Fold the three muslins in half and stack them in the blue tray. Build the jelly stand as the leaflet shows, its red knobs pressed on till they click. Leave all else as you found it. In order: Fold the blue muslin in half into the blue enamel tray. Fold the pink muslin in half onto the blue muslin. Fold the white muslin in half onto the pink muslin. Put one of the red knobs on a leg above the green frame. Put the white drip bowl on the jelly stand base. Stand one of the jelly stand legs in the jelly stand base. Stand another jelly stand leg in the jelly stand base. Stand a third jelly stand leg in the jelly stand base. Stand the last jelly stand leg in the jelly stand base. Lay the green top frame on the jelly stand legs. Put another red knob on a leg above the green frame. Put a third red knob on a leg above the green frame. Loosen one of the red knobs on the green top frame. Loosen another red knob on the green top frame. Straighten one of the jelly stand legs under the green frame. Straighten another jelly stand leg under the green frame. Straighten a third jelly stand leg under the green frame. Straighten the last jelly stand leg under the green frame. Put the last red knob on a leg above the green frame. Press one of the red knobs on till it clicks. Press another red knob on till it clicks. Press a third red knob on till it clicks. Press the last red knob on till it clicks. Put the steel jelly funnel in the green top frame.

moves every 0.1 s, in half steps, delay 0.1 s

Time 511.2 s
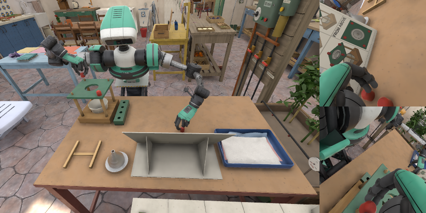C539 R375607471501600495599500516018t516528624i524560625m507562625r490543556l478542551e306602521 L529663404499600495583504556044t515483624i523424625m506424625r490460566l479461560e557624500

R500508500 L499528498
R500506500 L500524500
R501504502 L501516502
R501502502 L500506500
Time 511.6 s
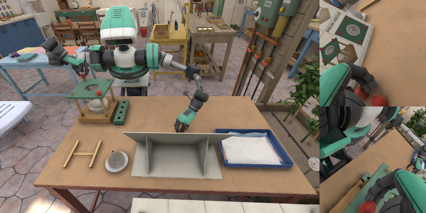C539 R375609471501600495599500516018t516528624i524560625m507562625r490543556l478542551e306602522 L528668404498600495583504556044t515483624i523424625m506424625r490460566l479461560e557626500

L500502500
hold
hold
R500502500 L500500500t500495500i500504500m500505500
R500504500
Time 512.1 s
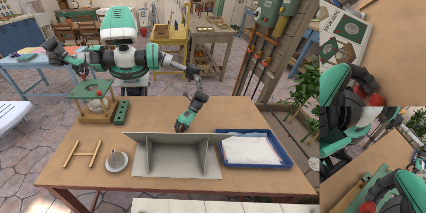C539 R375609471501600495599500516018t516528624i524560625m507562625r490543556l478542551e306603522 L528669404499600495583504556044t515483624i523424625m506424625r490460566l479461560e556626500

R500506500 Lt500495500i500504500m500505500
R500506500 L500500500t500496500i500504500m500505500
R500506500 Lt500496500i500504500m500505500
R500508500 Lt500496500i500504500m500505500
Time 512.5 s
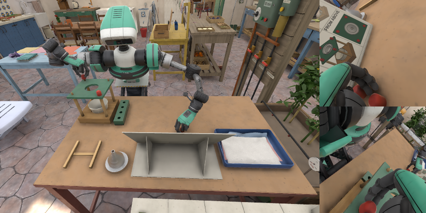C539 R375610471501600495599500516018t516528624i524560625m507562625r490543556l478542551e306603522 L529669404499600495583504556033t515477624i523429625m506430625r490460566l479461560e556626500

R500510500 Lt500496500i500504500m500505500
R500510500 Lt500495500i500504500m500505500
R500508500 Lt500495500i500504500m500505500
R500508500 Lt500495500i500504500m500505500
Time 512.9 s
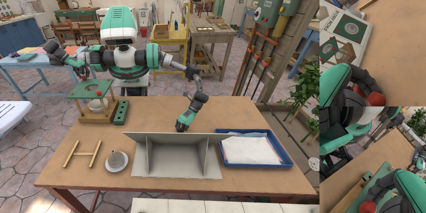C539 R375612471501600495599500516018t516528624i524560625m507562625r490543556l478542551e306604523 L529669404499600495583504556021t515471625i523434625m506437625r490460566l479461560e556626500

Lt500500499i500502500m500501500
Lt501492497i500503499m500503498r500500499l500500499
R501500502 Lt501483495i499506498m500507497r500500497l501500497
Lt502477493i499509497m500510496
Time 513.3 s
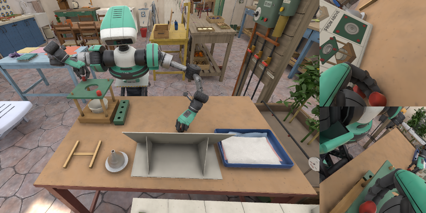C539 R375613471501600495599500516018t516528624i524560625m507562625r490543556l478542551e306604524 L529669404499600495583504556018t515470624i524436625m506439625r490460566l478461559e556626500

Lt502479493m500510496r500500497l501499497
Rt503532487i497483493m499486493r500500501 Li498511496m499511495r500500497l501499497
R498502501t505539481i496479490m499482491 Lr500500497
Rt505540481m499481491 Li498511497r500500497l500500498
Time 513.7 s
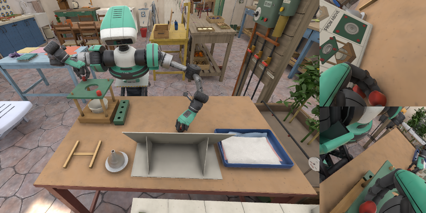C539 R375613471501600495599500516017t515529624i524560625m507562625r490543556l478542551e306604524 L529669404499600495583504556016t515468624i524436625m506439625r490460562l479460555e556626500

R500504500r500500499
R500506500i498480491 Lm500510496r500499497l500500498
R500510500
R500512500
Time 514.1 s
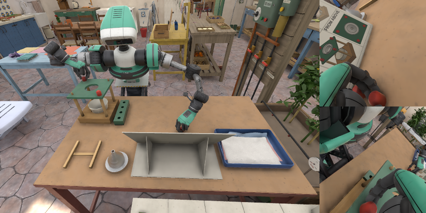C539 R375614471501600495599500516017t515528624i521559625m509562625r490543556l478542551e306604524 L529669404499600495583504556016t515468624i523436625m506440625r490460559l479460553e556626500

R499512498t505541480i500481492m496479490 Lr499499499l500499499
R499514498
R499516498
Lr500499499l500499499
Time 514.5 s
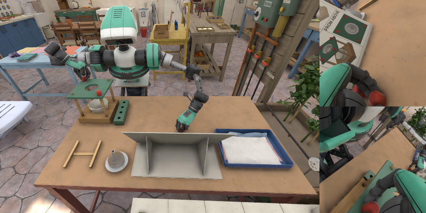C539 R375615471501600495599500516015t516530624i522557624m511562625r490543556l478542551e306604525 L529669404498600495583504556016t515468624i523436625m506439625r490459557l479459552e556626500

R499514498
hold
hold
R499516498
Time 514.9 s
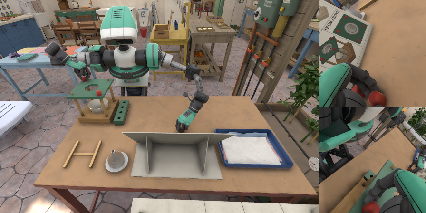C539 R375615471501600495599500516014t516530624i522556624m510562625r490543556l478542551e306605525 L529669404498600495583504556016t515468624i523436625m506439625r490458556l478458551e556626500

R497518499
R497518499
R497510493t499526485i498488494m495483492 L499500498
R497508493500502500500t499521488i498484493m496487494
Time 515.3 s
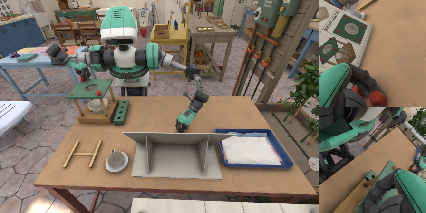C539 R375617472501600495599500516000t521549618i522553623m508552621r490543556l478542551e306605526 L529669404498600495583504556016t515468624i523436625m506439625r490458556l478458551e556626500

Rt499521488
Rt499523487i500482493m497488495 Lt501481493r500499499
Rt499524486i500482492m497488494
Ri500481491m498487493
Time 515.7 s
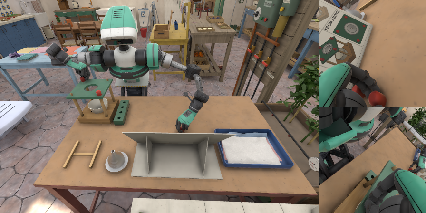C539 R375616472501600495599500516000t521548619i521554625m505550622r490543556l478542551e306605526 L529669404498600495583504556016t515468624i523436625m506440625r490457556l478458551e556626500

Rt499524486i498479490
R497510497m500487493
R497506503
R498502507t499524486i495478490
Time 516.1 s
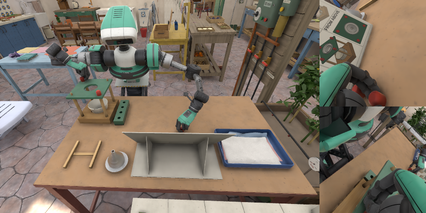C539 R376616472501600495599500516000t520549619i524555625m505547622r490543556l478542551e306605526 L529669404498600495583504556016t515469624i523436625m506440625r490457556l478458551e556626500

R499496509
R501488508m500489493
R500476504t501523486i495476489
R497466499i495475489
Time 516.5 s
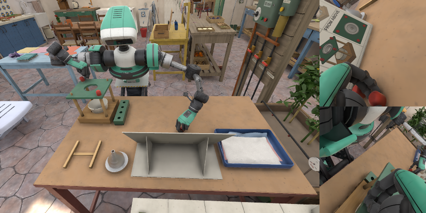C539 R377614474501600495599500516000t519551619i523556626m505542619r490543556l478542551e306605525 L529669404498600495583504556016t515469624i523436625m506440625r490457556l478458551e556626500

R493460494t502523486m500494496
R493466494t502524485i494475488
R497480497i494474488m500498500
Rt502524485
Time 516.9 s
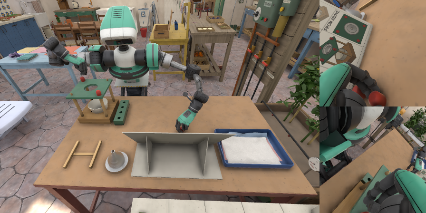C539 R376608473501600495599500516000t516554618i525551625m505537616r490543556l478542551e306603522 L528669404499600495583504556016t515469624i523436625m506440625r490457556l478458551e556626500

Rt503515491i495483493m500500501r499501498l500501499
Rt502507496i497490496m500503502l500501498
Rt501500499i499493498m500507504r500501498
R500498500t500492502i502497499m500510505r500501498l500501498 L500492500
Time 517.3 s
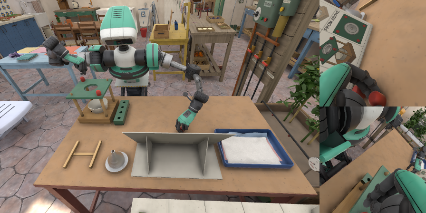C539 R376608473501600495599500516000t515554618i525550626m505539618r490544554l478542549e306602522 L528669404499600495583504556016t515469624i523436625m506440625r490457556l478458551e556626500

R499496498501500497500t498488503i501500500m500512505r500501500l500501500 L500478500
R497494499502500495500t498489503m500512506r500499503l501499503 L500458500
R495494498504500494500m499512507r500498504l501498504 L500440500
R494494496505500492500t497490503i500501500r500498504l501498504 L496424501
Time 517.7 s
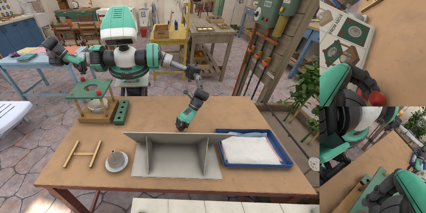C539 R375607473503600497599497516000t516551618i526550626m505540617r490543556l478542551e306603522 L528661404499600495583504556016t515469624i523436625m506440625r490457556l478458551e557624500

R494494496506500489500r500499503l501499503 L489414504
R493494494506500489500t497490502 L476410509
R493494494506500489500r500500502 L459410516
R493494494506500489500t496490502m498512507 L444412522
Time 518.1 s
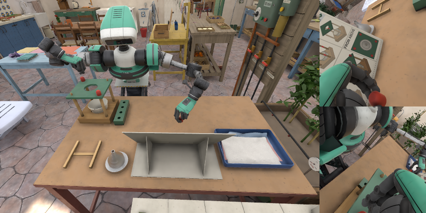C539 R374606472511599501598489515000t516549617i526549625m505539617r490542560l479541554e306603523 L524644406499600495583504556016t515469624i523436625m506440625r490457556l478458551e557621498

R493496494506500489500i501502501 L432416524
R492496495508500488500i502503501 L424420525
R492498495508500488500t495484504i502505502m498514509r500498506l500498505 L422424526e493486475
R494498496506498489500 L421426524501500502500
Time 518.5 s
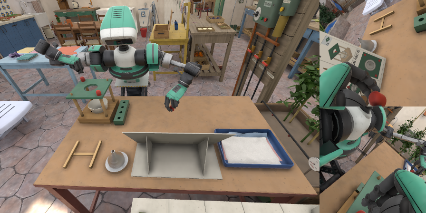C539 R373605471519598507597480515000t516547617i527552626m505541619r490541562l479540555e306604523 L510627411499600495583504556016t515469624i523436625m506440625r490457556l478458551e556618494

R496498495505498492500m498512507l500499504 L423428523
R497496497505500492500t498492502i500501501m500503502 L424432519
R497498497505500492500t501497501 L423436517
R495498498503500492500t502499502i499499500m501499500 L418438516
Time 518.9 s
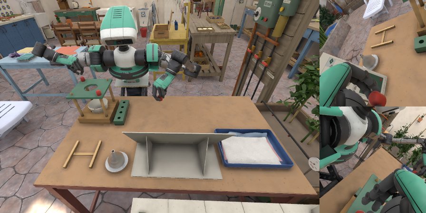C539 R373604470525596510595474514006t511532621i527553626m503553626r490540566l478539559e306604523 L494613415499600495583504556016t515469624i523436625m506440625r490457556l478458551e552616485

R494498496504500494500t503508498i497493498m501496497r500501499l500500499 L415440518t501481494i498511496
R497498497504500494500t504523491i495485494m500489492r500500497l501500498 L417444517
R497500497504500494500t506535482i493480490m500484488r500500497l501501497 L424452514
R497500499502500495500t504527486i494487493m501488492r500500497 L435462510
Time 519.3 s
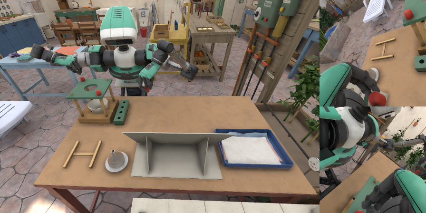C539 R372604469529595513594469514000t514546617i524544623m503546621r490540564l479539557e306604523 L478602419499600495583504556016t515469624i523437625m506440625r490457556l478458551e543612474

R497498499503500497500t503515492i496492496m501493496r500500497l501501497 L450474509
R500498500501500497500t501508496i499493497m499494498r500500497 L468484506e486486486
Rt499501499i500497499m497498500r500500497l500500498 L486492503
Rt497494501i500503501m497501502r500500497l500500498
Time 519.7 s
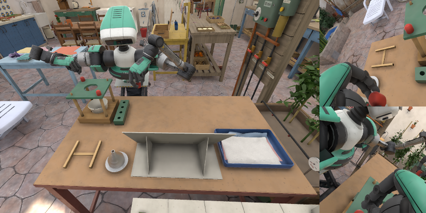C539 R372604469531594514593467513000t515546618i525545624m504546622r490540560l479540554e306604524 L470598420499600495583504556016t515469624i523437625m506440625r490457556l478458551e540609470

Rt498488504i500506502m501504504l500500498
Rt498489503r500501498l500501498
Rt498489503i501503501m500503502r500501499l500501499
Rt509502500i502508502m500505502r500501500
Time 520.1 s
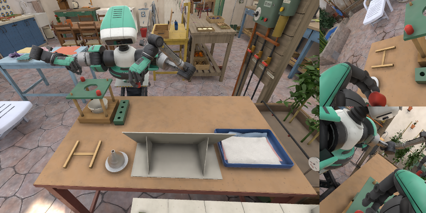C539 R372604469531594514593467513001t513535621i526551626m505550625r490541558l479541552e306604524 L470598420499600495583504556016t515469624i523437625m506440625r490457556l478458551e540610470

Rt534518494i508540502m502529508r500497515l500499502
Rt547535481i505569490m502566502r497513549l500499525
Rt539547466i503576472m500583484r492563559l492524549
Rt510551459i497550472m498569472r491606521l482571538
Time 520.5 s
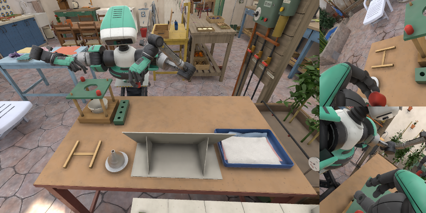C539 R372604469531594514593467513035t562567604i533619618m506614629r487555610l479540580e306604524 L470598420499600495583504556016t515469624i523437625m506440625r490457556l478458551e540610470

Rt497536467i496524480m498535478r495589489l481578509
Rt492519482i496509491m499512489l485553485
Rt498504497i494495505m500497502r501508492l494519487
Rt499488510i490465525m499459519r501480513l498499501
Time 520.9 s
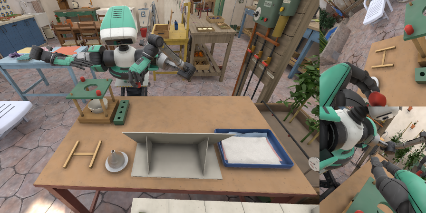C539 R372604469531594514593467513028t559602573i527641600m504648608r482643600l457619589e306604524 L470598420499600495583504556016t515469624i523437625m506440625r490457556l478458551e540610470

Rt492472515i490432529m500413506r504431518l506468515
Rt478460510i494421516m502407469r507405484l516430502
Rt466455497i498442502m503442450r506426451l518429470
Rt475469494i501472496r504468456l511457457
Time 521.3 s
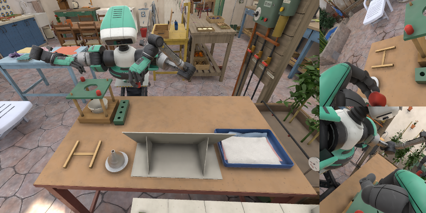C539 R372604469531594514593467513000t536562587i517559627m506546589r489545590l472549591e306604524 L470598420499600495583504556016t515469624i523437625m506440625r490457556l478458551e540610470

Rt485482497i500490498m501497486l505490471
Rt495496497m500499496r500499493l503500490
Rt498498498i500497499m500500498r500500495l501500496 L499498498
R500502500t499499498i500498500l501500498 L493496492
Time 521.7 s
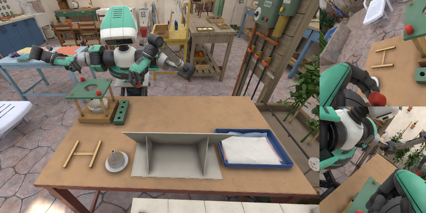C539 R372604469531594514593467513000t522545581i517549625m506543575r490540568l477539561e306604524 L470598420499600495583504556016t515469624i523437625m506440625r490457556l478458551e540610470

R500506500 L483492485
R500510500 L473486474
R499514498 L465482464
R499514498 L459480460
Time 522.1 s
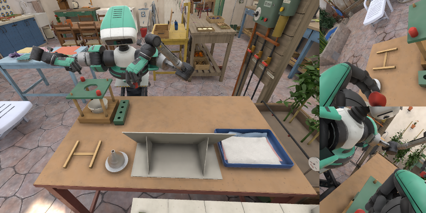C539 R372605469531594514593467514000t521544580i517547624m506544574r490540567l478539560e306604524 L466596416499600495583504556016t515469624i523437625m506440625r490457556l478458551e536608467

R499514498 L459480460
R500512500 L466482468
R500508500 L476486477
R501504502 L487492488
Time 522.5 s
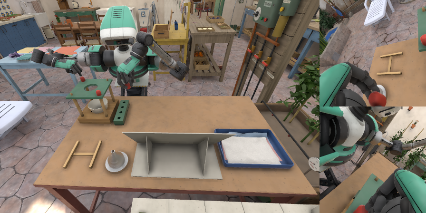C539 R372608469531594514593467513000t521544580i517547624m506544574r490540567l478539560e306605525 L459593409499600496583503556016t515469624i523437625m506440625r490457556l478458551e528604461

hold
hold
hold
R502502499 L500500500
R503506501
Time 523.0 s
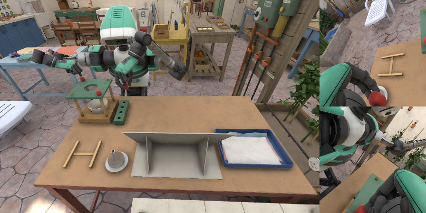C539 R372609469531594514593467513000t521544580i517546624m506544574r490540567l478539560e306605525 L457592408499600495583504556016t515469624i523437625m506440625r490457556l478458551e526603460

R503508501
R502506499
R502506499
R500510500
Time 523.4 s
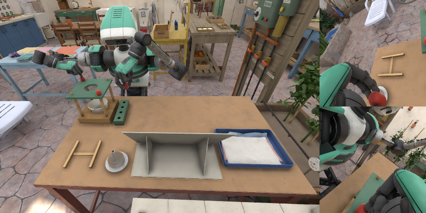C539 R372610469531594514593467513000t521544580i517547624m506544574r490540567l478539560e306605526 L457592408499600495583504556016t515469624i523437625m506440625r490457556l478458551e526603460

R500512500i500502501
R499516498
hold
hold
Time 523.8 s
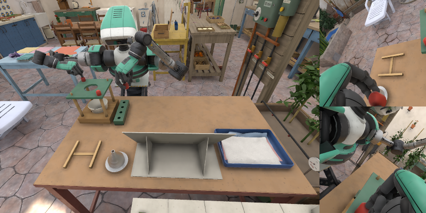C539 R372610469532594514593466513000t521544580i517551626m506544574r490540567l478539560e306605526 L458592408499600495583504556016t515469624i523437625m506440625r490457556l478458551e526603460

Ri500497499
hold
Ri500496499
Ri500495499
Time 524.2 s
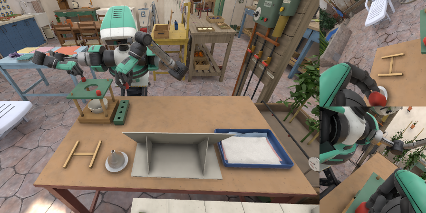C539 R372610469532594514593466513000t521544580i517551626m506544574r490540567l478539560e306605526 L458592408499600495583504556016t515469624i523437625m506440625r490457556l478458551e526603460

Ri501494498
R497516499i501493498
R497518499i501495498
R495520498i501493498
R495520498i501494498
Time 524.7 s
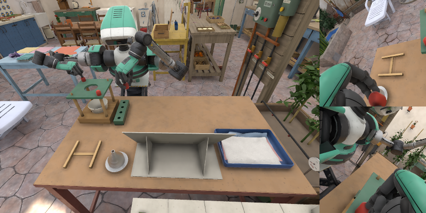C539 R372610469532594514593466513000t521544580i517549625m506544574r490540567l478539560e306605526 L458592408499600495583504556016t515469624i523437625m506440625r490457556l478458551e526603460

R495522498i501494498
R495524498
R497524497i501492497
Ri501491497
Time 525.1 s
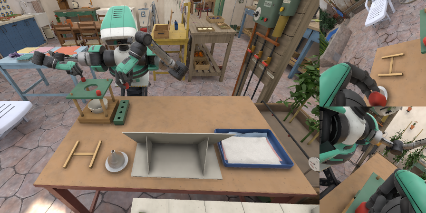C539 R372610469533593514593465513000t521544580i517551626m506544574r490540567l478539560e306606526 L458592408498600495583504556016t515469624i523437625m506440625r490457556l478458551e526603460

Ri502490496
Ri502489496
R497522499 Lt500480494i499510497
R499514498i501490496
R500502500i502489496
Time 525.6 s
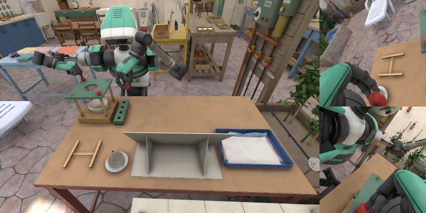C539 R372610469533594514593466513000t521544580i517550625m506544574r490540567l478539560e306606526 L458592408498600495583504556016t514469624i523437625m506440625r490457556l478458551e526603460

R500490500497500510500
R501476502495500515500i502490496
R503472503490500519500i500499500
R506476504489500521500i499503501
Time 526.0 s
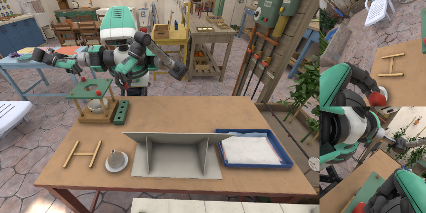C539 R371607469524596511596474514000t521544580i519542622m506544574r490540567l478539560e306604523 L457592407499600495583504556016t514469624i523437625m506440625r490457556l478458551e526603460

R506484504488500524500i499504501
R505488502490500525500i499504501
R505492502492500523500i499504501
R506494504492500518500
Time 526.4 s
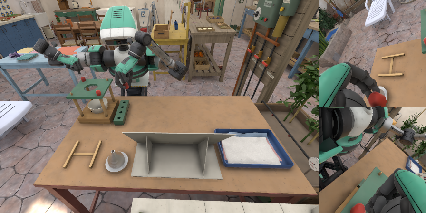C539 R372604469508600504598491515000t521544580i518545624m506544574r490540567l478539560e306601519 L457592408499600495583504556016t514469624i523437625m506440625r490457556l478458551e526603460

R504496505492500514500i500502501
R504498505495500510500 Lt502480494
hold
R500500500499500503500i500501500
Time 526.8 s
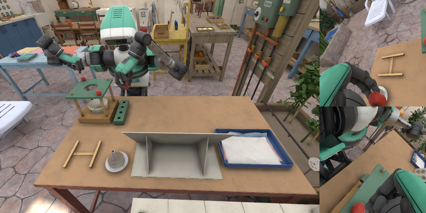C539 R373604470500600500599499516000t521544580i518547624m506544574r490540567l478539560e307600518 L457592408499600495583504556016t514469624i523437625m506440625r490457556l478458551e526603460

hold
R500500500
hold
Rt500501502i499505502m500500501
Rt499499517i499514504m499501511
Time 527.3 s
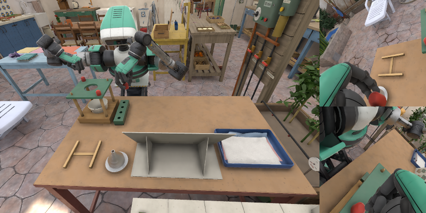C539 R373604470500600500599500515000t521544581i518546624m506544575r490540567l478539560e307600518 L457592408499600495583504556016t514469624i523437625m506440625r490457556l478458551e526603460

Rt497482538i499538505m499510532
Rt495453540i502546502m499539546l501500500 Lt503480493
Rt496450524i505542497m501559536
Rt498465505i504520497m501550516
